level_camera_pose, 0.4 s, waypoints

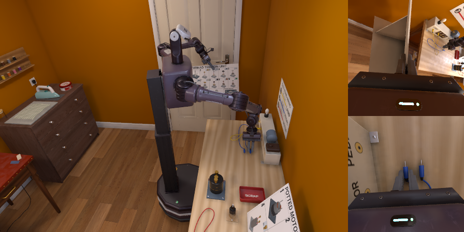R 398 1080 1106, -7 95 -31, -98 -1 21, 10. L 259 793 1840, 49 74 -47, -8 -50 -86, 3. Base. Camera 1095, -6 56 83, 99 11 0
R599770527493595469402499521010 L565698710549574453492450414003 B500500500

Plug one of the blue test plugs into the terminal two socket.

R599759529496595468401500511000 L565698710548574453491450414000
